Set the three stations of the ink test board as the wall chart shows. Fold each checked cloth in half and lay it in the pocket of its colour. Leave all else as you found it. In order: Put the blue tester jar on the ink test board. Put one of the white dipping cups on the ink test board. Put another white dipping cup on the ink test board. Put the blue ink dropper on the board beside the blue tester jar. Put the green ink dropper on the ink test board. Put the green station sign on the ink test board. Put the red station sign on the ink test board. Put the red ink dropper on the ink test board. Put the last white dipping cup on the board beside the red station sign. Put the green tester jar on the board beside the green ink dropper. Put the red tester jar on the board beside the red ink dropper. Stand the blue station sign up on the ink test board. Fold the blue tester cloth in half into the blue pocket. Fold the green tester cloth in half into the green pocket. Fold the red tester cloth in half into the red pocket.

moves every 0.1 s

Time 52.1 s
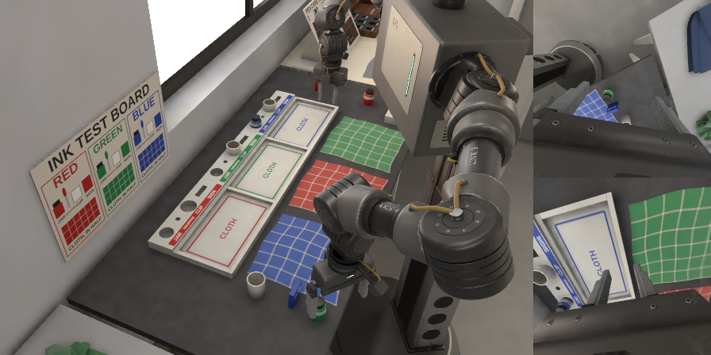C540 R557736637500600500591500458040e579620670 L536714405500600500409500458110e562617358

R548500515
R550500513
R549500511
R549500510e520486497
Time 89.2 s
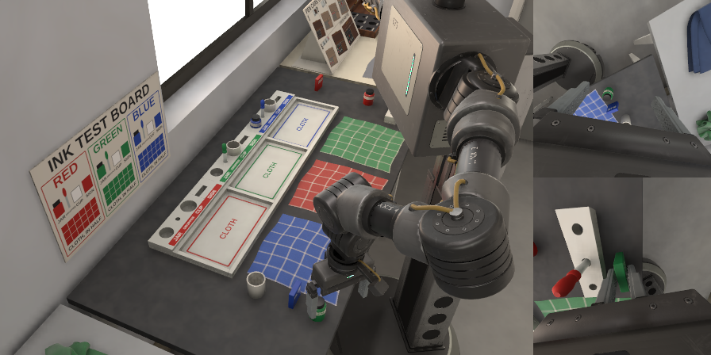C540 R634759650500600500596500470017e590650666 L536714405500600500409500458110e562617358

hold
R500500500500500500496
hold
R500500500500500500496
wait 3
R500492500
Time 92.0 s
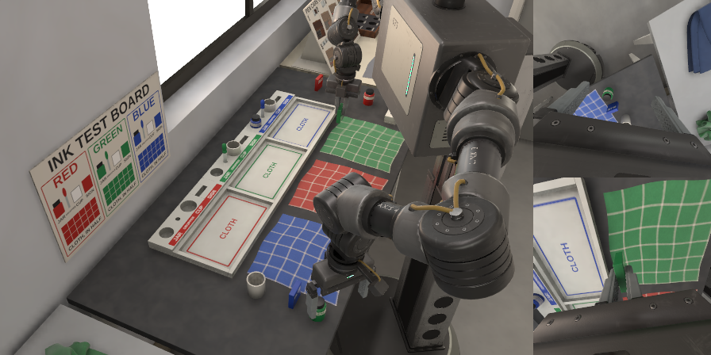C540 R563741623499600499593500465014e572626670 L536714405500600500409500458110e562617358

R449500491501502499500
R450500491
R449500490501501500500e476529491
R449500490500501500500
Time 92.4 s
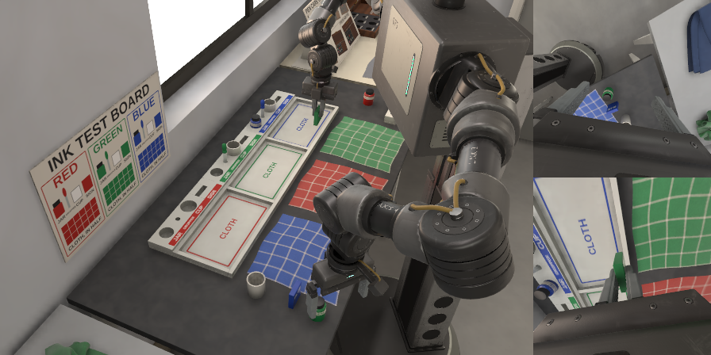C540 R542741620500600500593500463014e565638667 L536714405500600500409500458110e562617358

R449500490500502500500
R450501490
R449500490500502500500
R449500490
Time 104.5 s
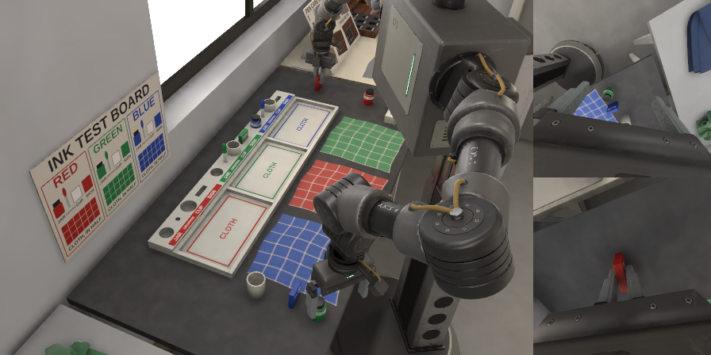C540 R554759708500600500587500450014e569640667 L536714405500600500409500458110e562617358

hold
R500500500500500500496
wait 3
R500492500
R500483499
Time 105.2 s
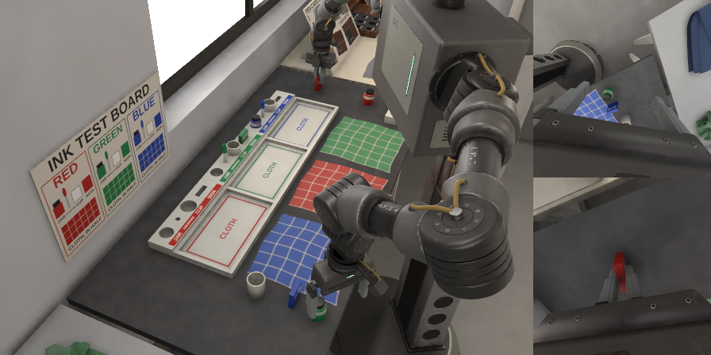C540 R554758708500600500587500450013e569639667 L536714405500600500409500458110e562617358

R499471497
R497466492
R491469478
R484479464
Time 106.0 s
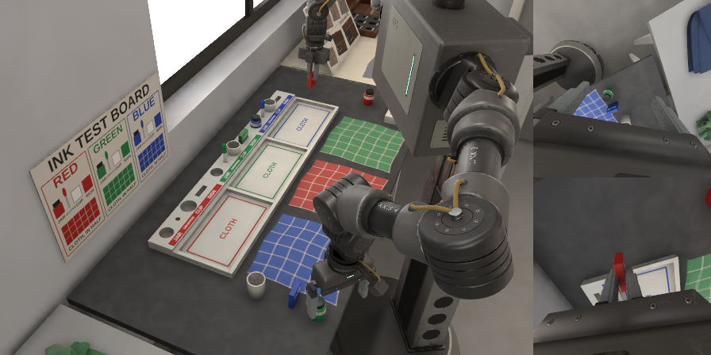C540 R544744686500600500587500450013e574621670 L536714405500600500409500458110e562617358

R478500452
R478500451500499500500
R478501451
R478501451
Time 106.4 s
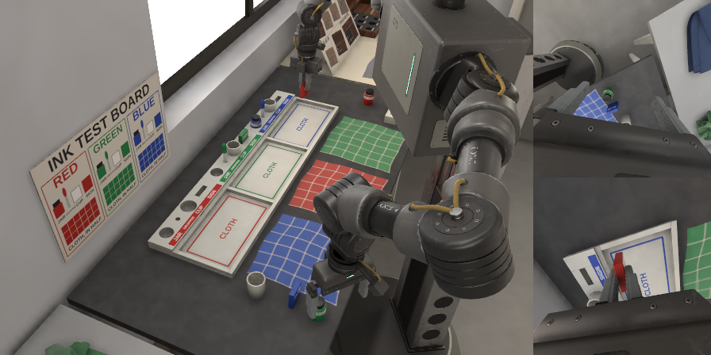C540 R535744667500600501587500451013e572624670 L536714405500600500409500458110e562617358

R478500452500499500500
R478500452
R478500451499499500500
R478500451499499500500e475521492
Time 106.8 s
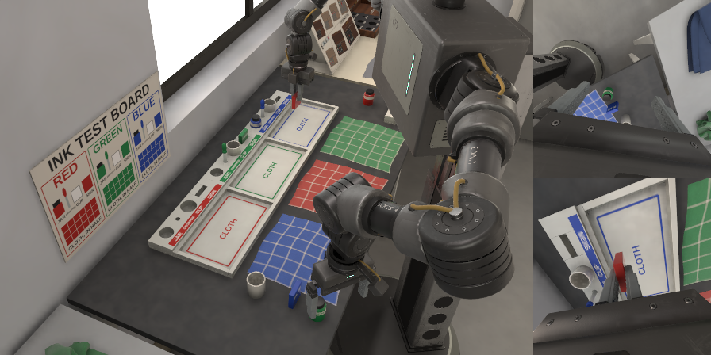C540 R527744649500600500588500452013e566631668 L536714405500600500409500458110e562617358

R478500451500499499500e471522490
R477500452500499500500e469521488
R479501452500499500500
R478500451500499500500
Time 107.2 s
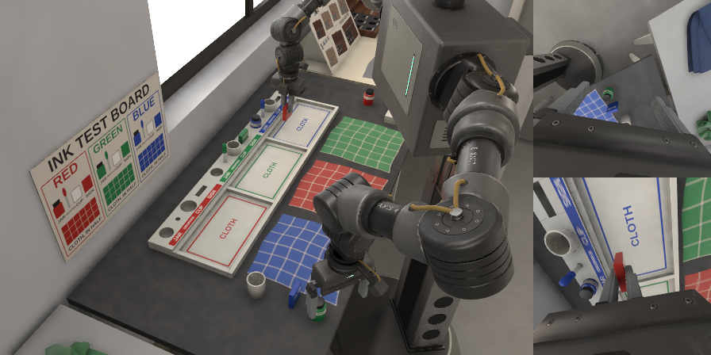C540 R519744632500600500588500453013e554639664 L536714405500600500409500458110e562617358

R478500451
R478500452500499500500
R478500451
R478500451500498500500
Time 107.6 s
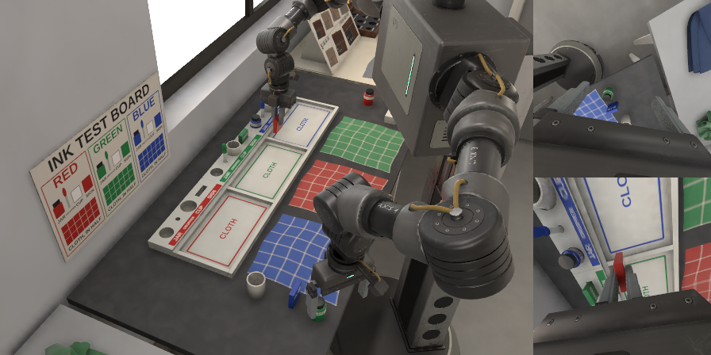C540 R509744611500600500589500454013e540648655 L536714405500600500409500458110e562617358

R477500451
R477500452e459510466
R475500452500499500500e454500462
R474500454e455495460
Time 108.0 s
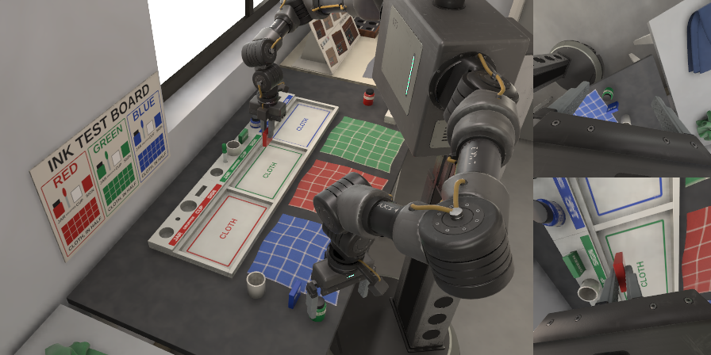C540 R501744594500600500590500455013e524653642 L536714405500600500409500458110e562617358

R472500455e459495458
R471500456500499500500e463495457
R469499458
R468499459500499500500
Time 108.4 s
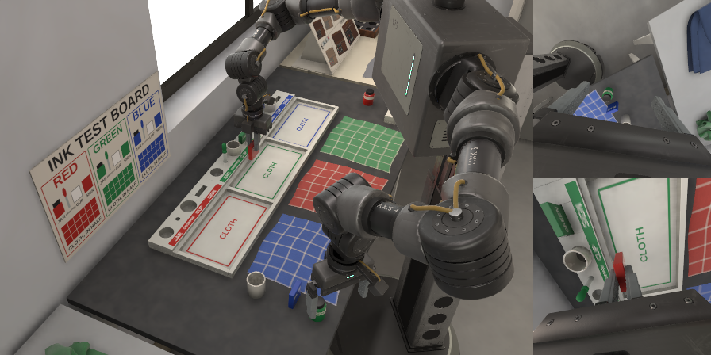C540 R488744574500600500590500457013e509651625 L536714405500600500409500458110e562617358

R466499460500499500500
R463500462
R461500465
R459500467
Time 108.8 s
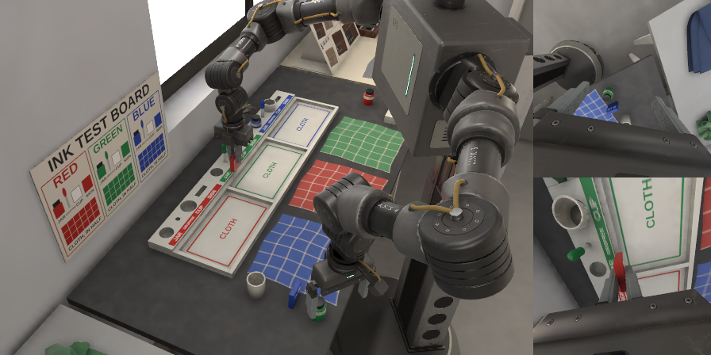C540 R474744559501600500591499458013e500652608 L536714405500600500409500458110e562617358

R458499468
R458500469
R461502472
R466504476
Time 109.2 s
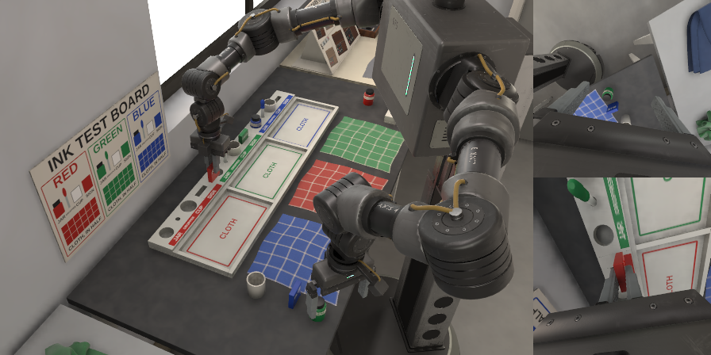C540 R457745548501600500591499458013e495651587 L536714405500600500409500458110e562617358

R474507482
R482509488
R491509494
R496508498
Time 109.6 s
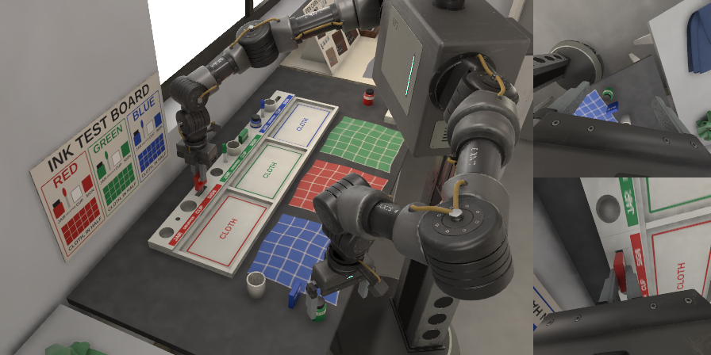C540 R449748542501600500591500458013e494652572 L536714405500600500409500458110e562617358

R499505500
hold
hold
R500500500
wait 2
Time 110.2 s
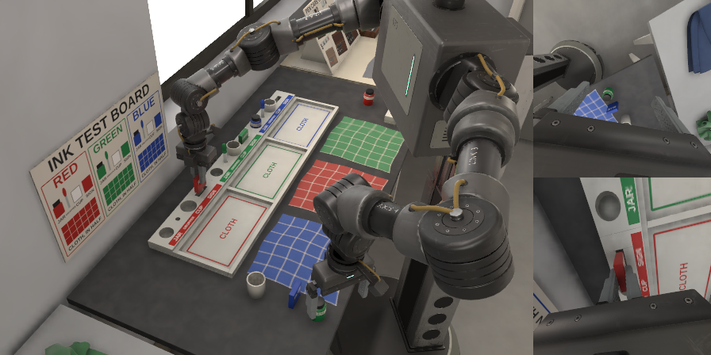C540 R449749542500600500591500458013e495653571 L536714405500600500409500458110e562617358

R500501500
R500502500
R500503500
R500504500
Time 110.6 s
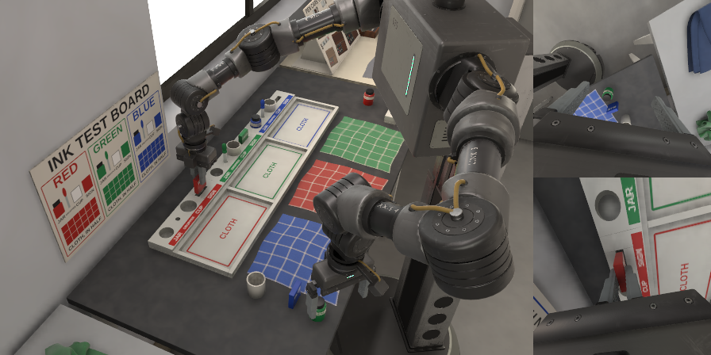C540 R449750542500600500591500458013e495653570 L536714405500600500409500458110e562617358

R501504500
R501505501
R500505501
R500506500
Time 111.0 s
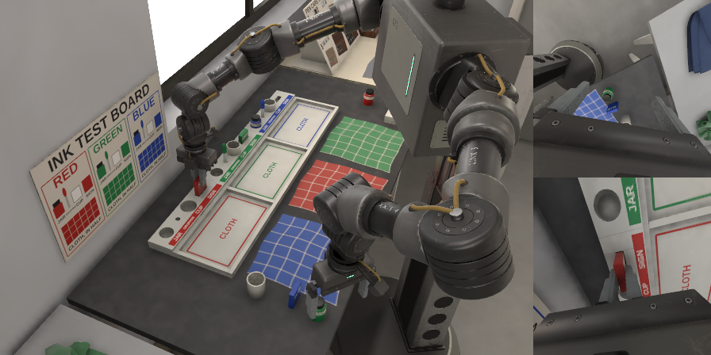C540 R449752542500600500591500458013e495654569 L536714405500600500409500458110e562617358

R500506499
R500506500
R500505500
R500505501
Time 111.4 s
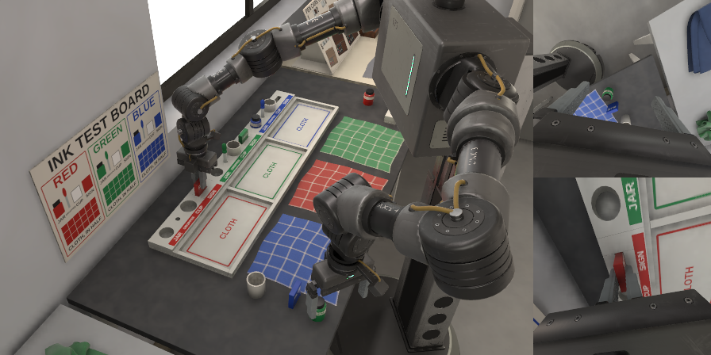C540 R449754542500600500591500458013e496656567 L536714405500600500409500458110e562617358

R500505500
R500506500
R500506500
R501506500
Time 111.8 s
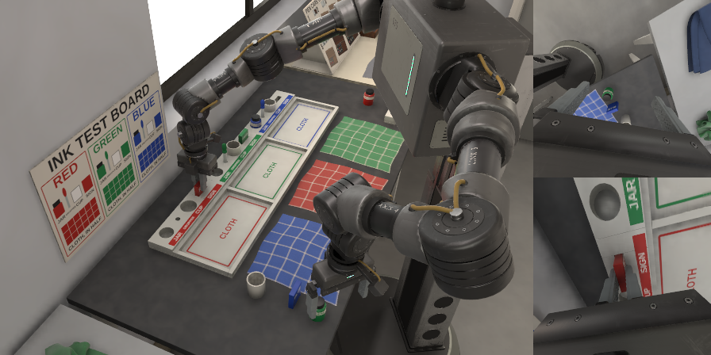C540 R449757542500600500591500458013e497657564 L536714405500600500409500458110e562617358

R500505500
R500505500
R500500500
hold
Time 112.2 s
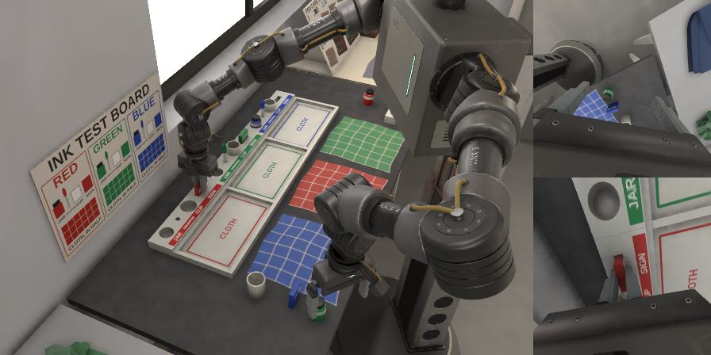C540 R449757542500600500591500458013e498658563 L536714405500600500409500458110e562617358

hold
hold
hold
hold
R500500500500500500523
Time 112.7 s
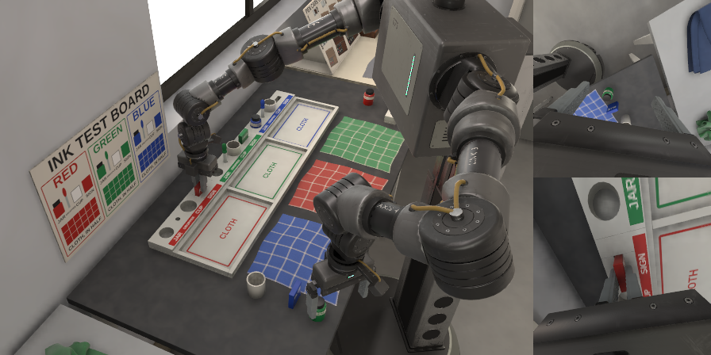C540 R449757542500600500591500458013e497658563 L536714405500600500409500458110e562617358

hold
hold
hold
hold
R500491500
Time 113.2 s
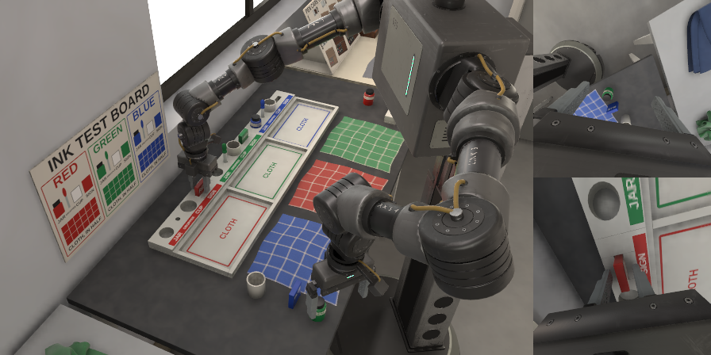C540 R449757542500600500591500458036e497658563 L536714405500600500409500458110e562617358

R500479500
R499470501
R501468501
R501477501
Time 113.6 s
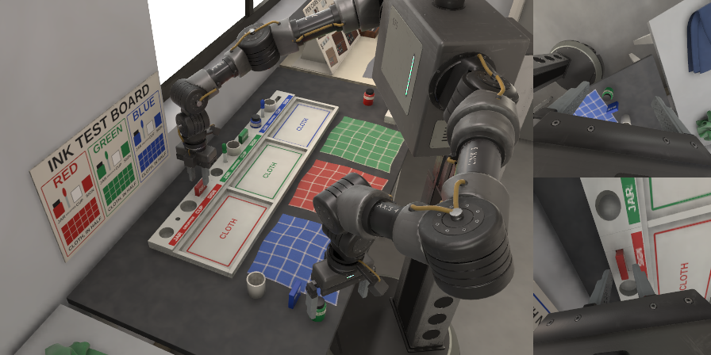C540 R449749542500600500591500458036e494652572 L536714405500600500409500458110e562617358

R501488500
hold
R500500500
hold
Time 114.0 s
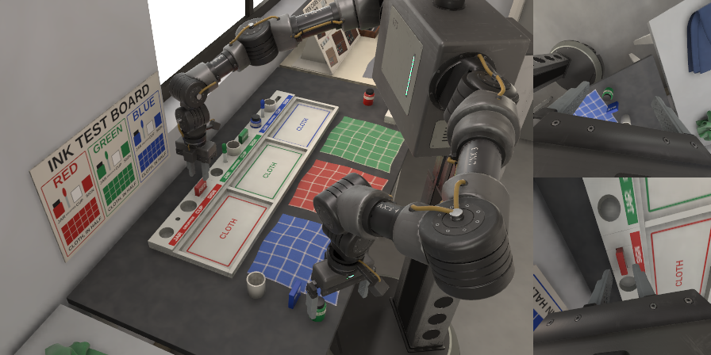C540 R449745542500600500591500458036e494651574 L536714405500600500409500458110e562617358

R501498501
R502491502
R506484505
R514480511
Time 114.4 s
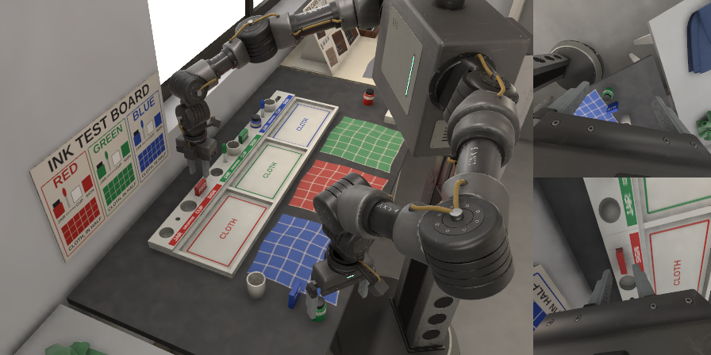C540 R450743542500600500591500458036e493649577 L536714405500600500409500458110e562617358

R523480519e499486545
R531484527e501481552
R538491532e505484553
R541497533e510493551
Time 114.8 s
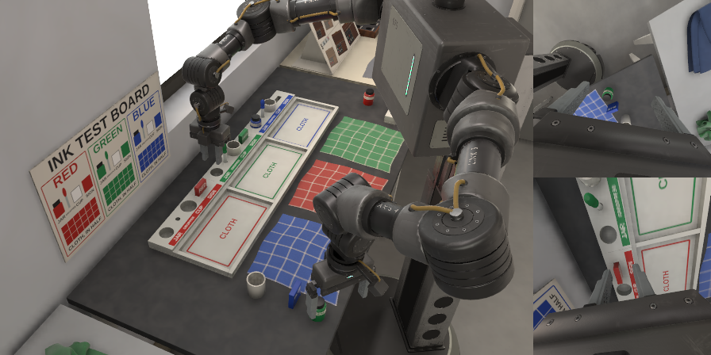C540 R461735552499600500591501458036e494643596 L536714405500600500409500458110e562617358

R541500533e513495548
R541501533e515496545
R541501533
R541501532
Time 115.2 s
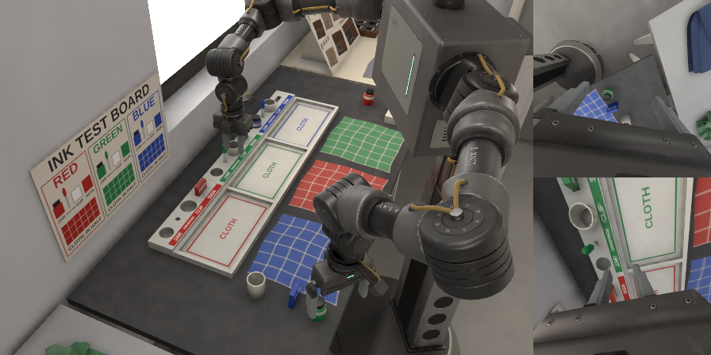C540 R477735564499600500591501458036e500642614 L536714405500600500409500458110e562617358

R542501533
R541501533
R540501533
R540501533
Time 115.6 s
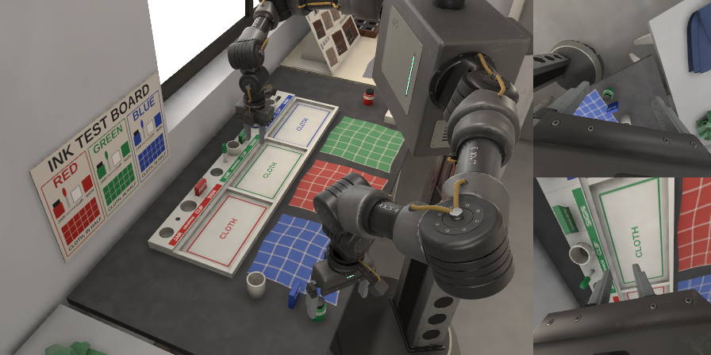C540 R493736577500600500591500458036e509643630 L536714405500600500409500458110e562617358

R541501533
R540500532e529496535
R540500532500499500503e531494534
R540500532e533494532
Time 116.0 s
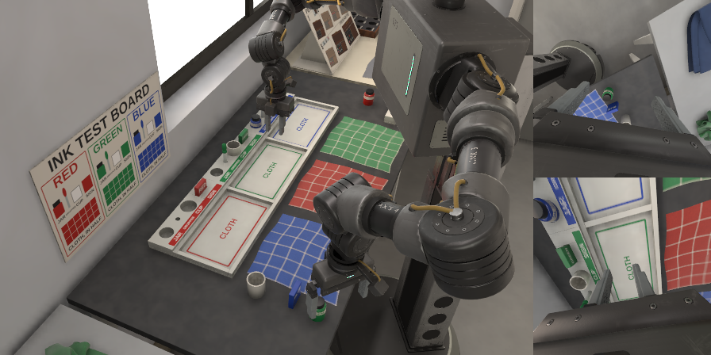C540 R509736590500600500591500458036e521642643 L536714405500600500409500458110e562617358

R540501532
R540501533
R540501533
R540500532
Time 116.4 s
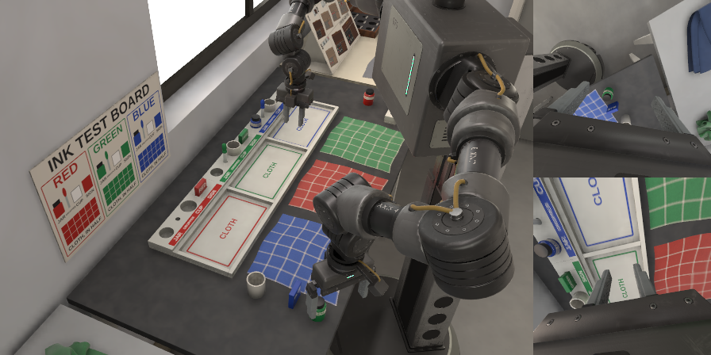C540 R525736602500600500591500459039e536639656 L536714405500600500409500458110e562617358

R541500532
R540500532
R541501533
R541501532
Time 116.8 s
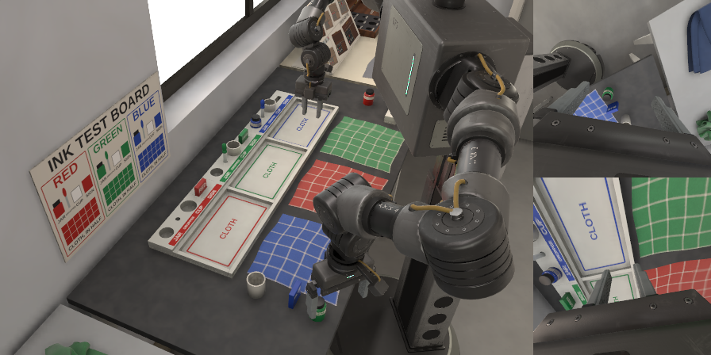C540 R541736615500600500591500459039e556634665 L536714405500600500409500458110e562617358

R542500530
R542499529
R543499529
R543499528e547472505
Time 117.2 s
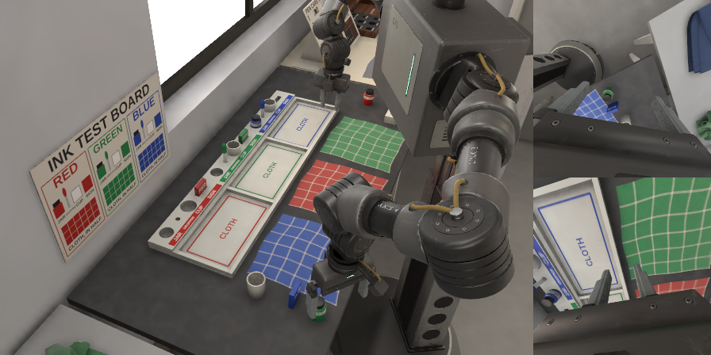C540 R557736626500600500591500459039e575624670 L536714405500600500409500458110e562617358

R544499526
R544499525
R546499525
R546499524e535477496
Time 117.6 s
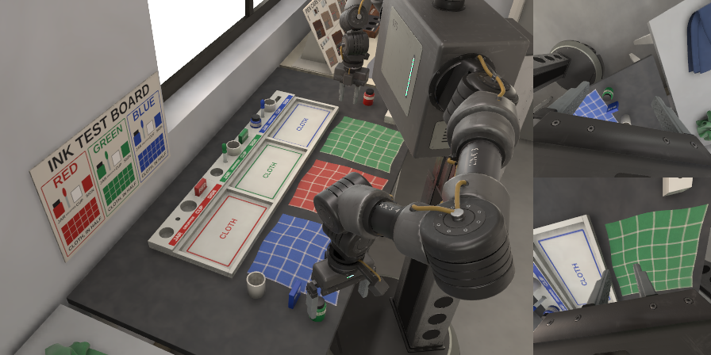C540 R575736636500600500591500459039e590614670 L536714405500600500409500458110e563618357

R545499524
R546499524
R546499524
R546499524e526487493
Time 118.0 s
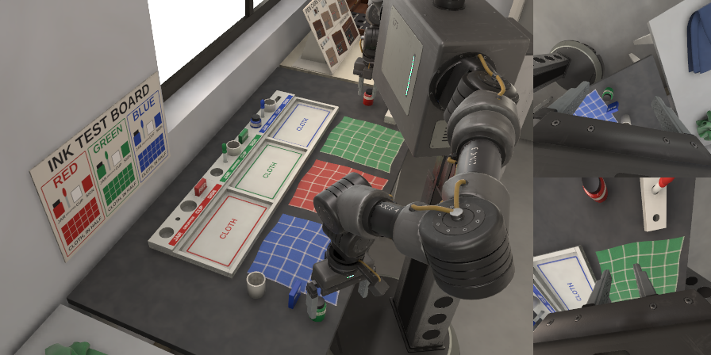C540 R593736646500600500591500459039e602607668 L536714405500600500409500458110e562617358

R542499523e524490493
R532499518e520493494
R521498515e540496487
R515499509e567504476
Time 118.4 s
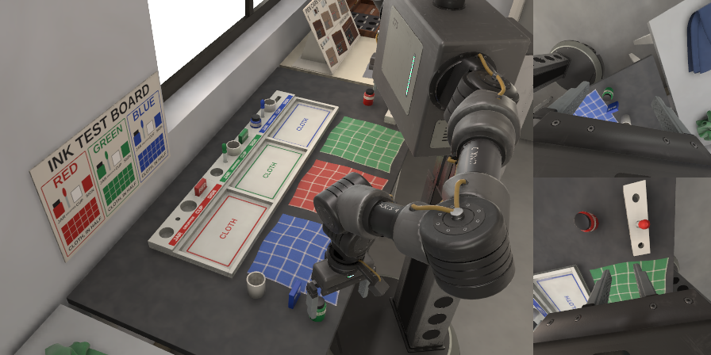C540 R606735653500600500591500459039e613604664 L536714405500600500409500458110e562617358

R516500506e563507475
R518501505e535506484
R519500509e514501492
R523501513e517501490
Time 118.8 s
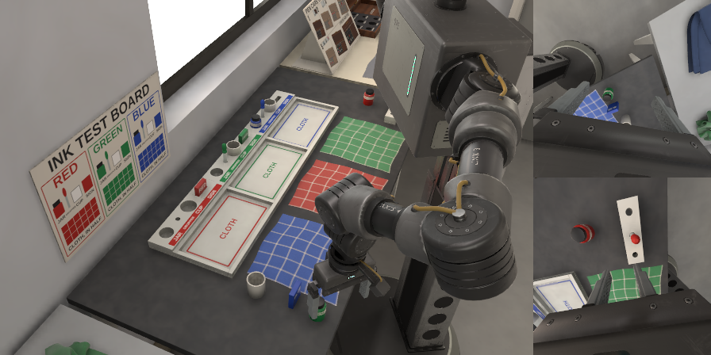C540 R613736656499600500591501459039e630605657 L536714405500600500409500458110e562617358

R527502516e524503486
R526503513e527506484
R520503510e521507487
R512504505e513507492
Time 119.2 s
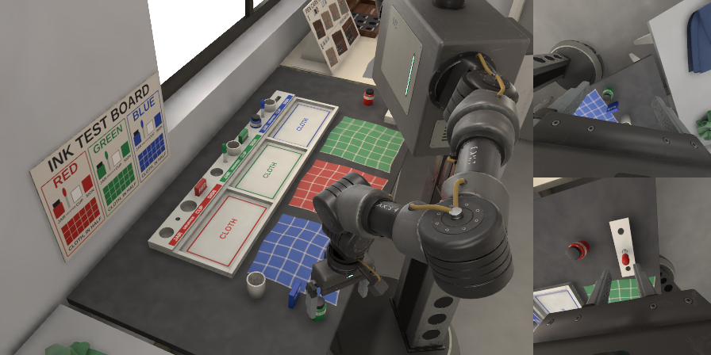C540 R621736660500600500591500459039e639607651 L536714405500600500409500458110e562617358

R505503504e508506495
R501502502
hold
hold
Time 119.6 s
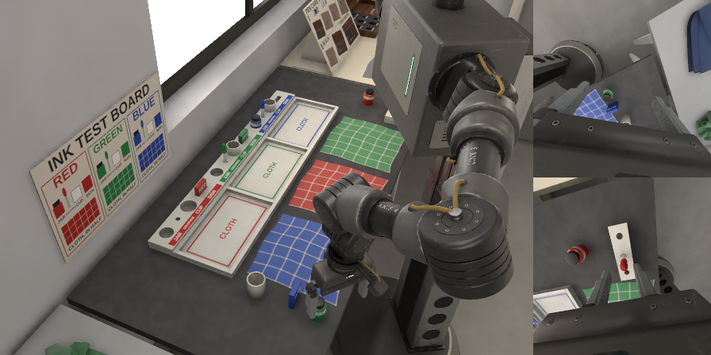C540 R624738662500600500591500459039e641609650 L536714405500600500409500458110e562617358

hold
R500505500e504507498
R499510501e508515496
R499517501e512524493
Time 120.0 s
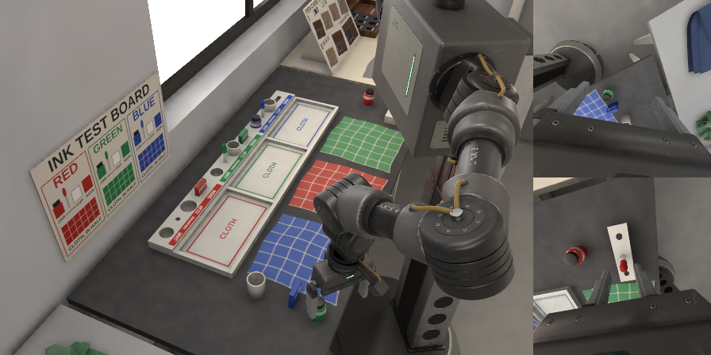C540 R624739662500600500591500459039e643611649 L536714405500600500409500458110e562617358

R500521501e516531490 Le501502500
R500523500e516534488 Le500502500
R500521500e514531488
R500518499e510527490 Le499498500
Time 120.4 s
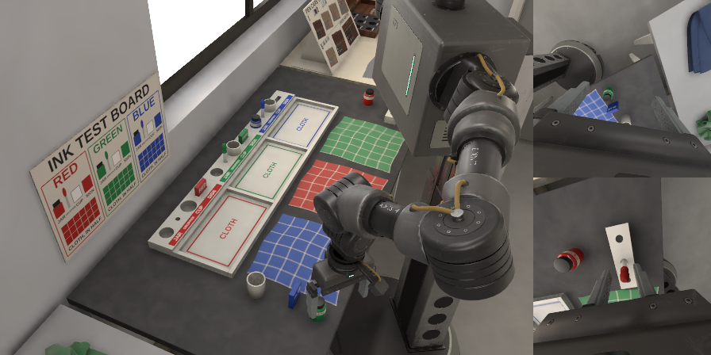C540 R624748662500600500591500459039e649623645 L536714405500600500409500458110e563618357

R500514500e507520492
R500509500e504512495
R499506500e501509498
R500502500e500505499
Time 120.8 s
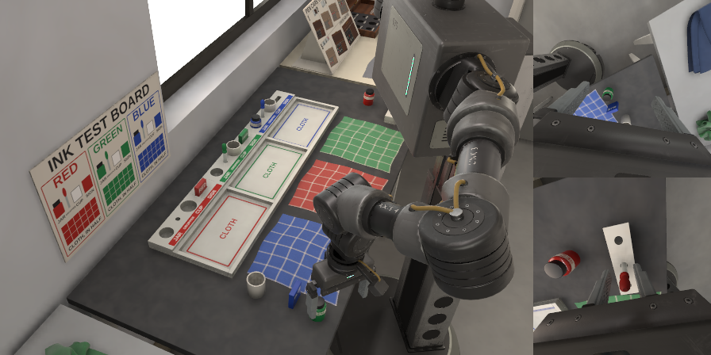C540 R624752662500600500591500459039e651630643 L536714405500600500409500458110e562617358

R500501500e501501499
Re500501500
hold
hold
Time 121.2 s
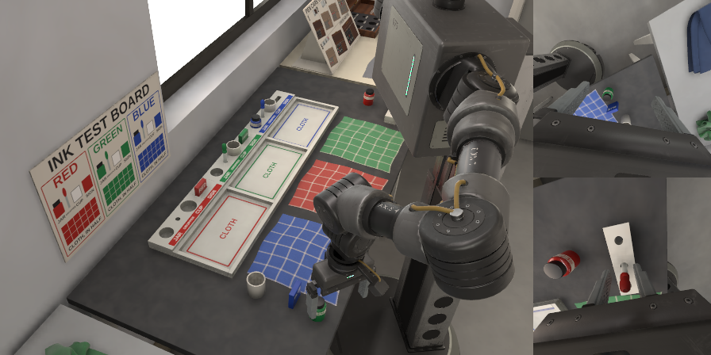C540 R624752662500600500591500459039e651630642 L536714405500600500409500458110e562617358

hold
R501500499
R502500497499500500496
hold
R501499498
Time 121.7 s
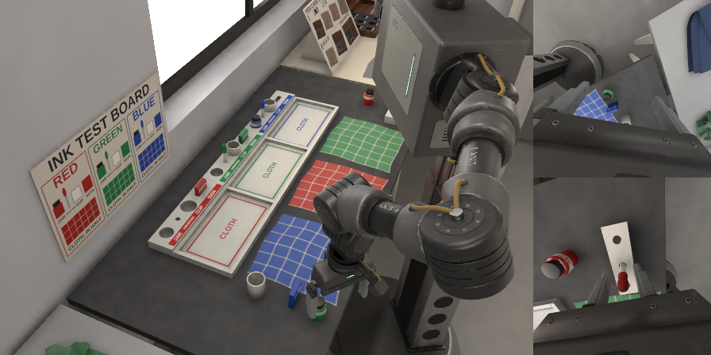C540 R624752661500600499591500459035e651630642 L536714405500600500409500458110e562617358

R500499499500500500497
R500500499
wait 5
R500500500500500500497
hold
hold
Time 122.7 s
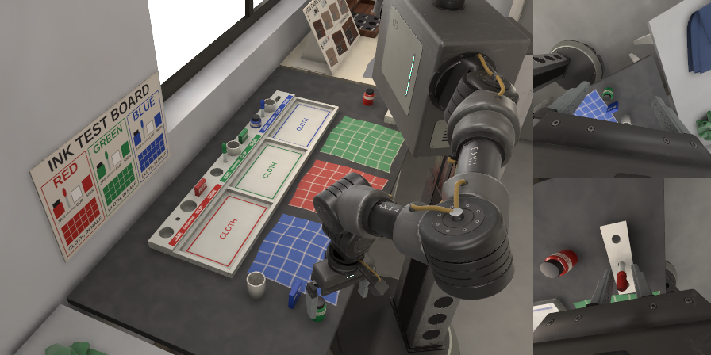C540 R624752661500600499591500459032e651630642 L536714405500600500409500458110e562617358

hold
hold
R500500500500500500497
hold
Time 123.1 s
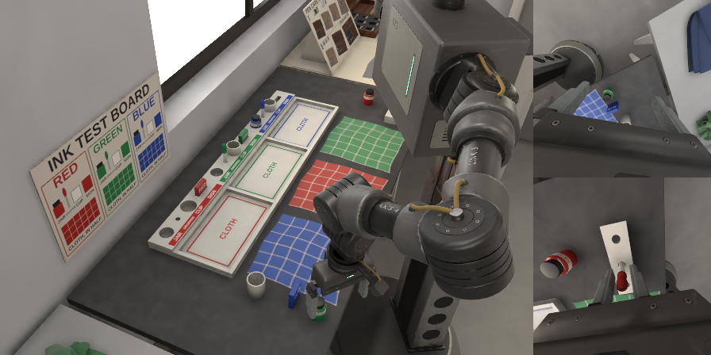C540 R624752661500600499591500459027e651630642 L536714405500600500409500458110e562617358

R500500500500500500497
hold
R500499500500500500497
hold
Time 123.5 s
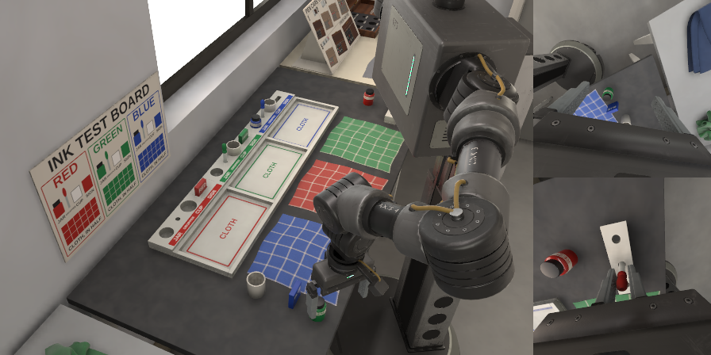C540 R624752661500600499591500459021e651630642 L536714405500600500409500458110e562617358

R500500500500500500497
hold
R500500500500500500497
hold
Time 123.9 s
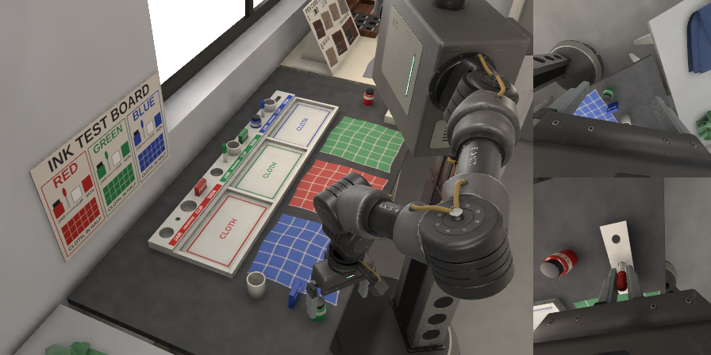C540 R624752661500600499591500459015e651630642 L536714405500600500409500458110e562617358

R500500500500500500497
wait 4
R500498500
R500495500
R500493500
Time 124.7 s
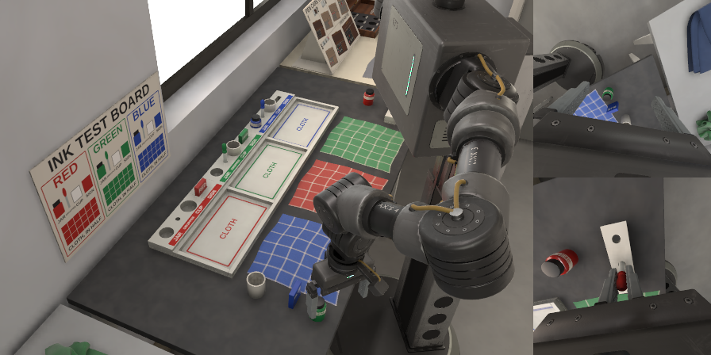C540 R624752661500600499591500459015e651629642 L536714405500600500409500458110e562617358

R500491500
R500488500
R501485500
R500484500
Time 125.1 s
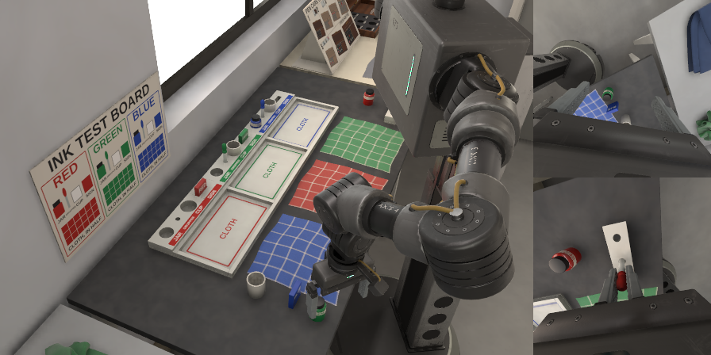C540 R624748661500600499591500458015e651625642 L536714405500600500409500458110e562617358

R500483499
R499482500e503486497
R497480500e501483499
R489478499e489476509
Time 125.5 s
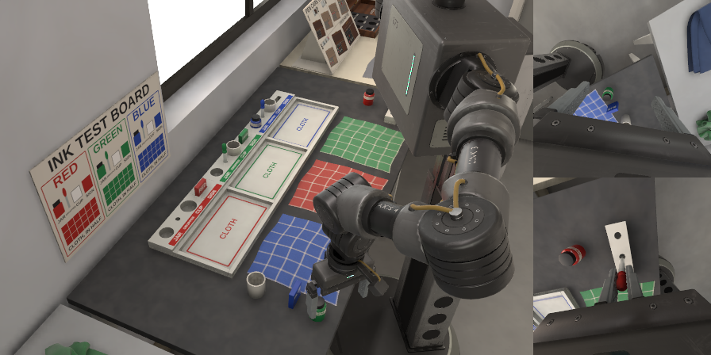C540 R624740661500600500591500458015e652619641 L536714405500600500409500458110e562617358

R478477497e483474514
R463484496e477485519
R454490494e475496521
R450498492500500500500e472506523
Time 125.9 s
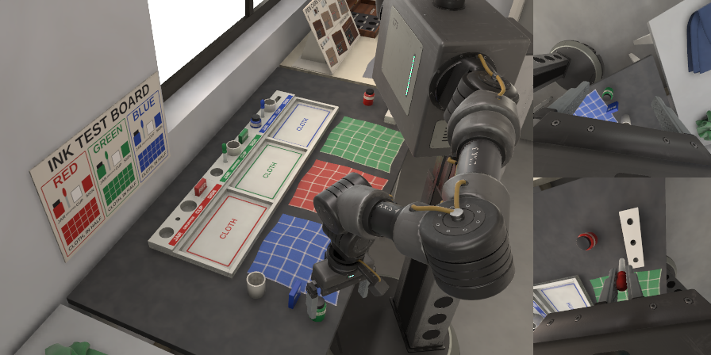C540 R611733659500600499591500459015e644612648 L536714405500600500409500458110e562617358

R450499491e470508523
R451499488e467509523
R452499484e466511522
R453499481
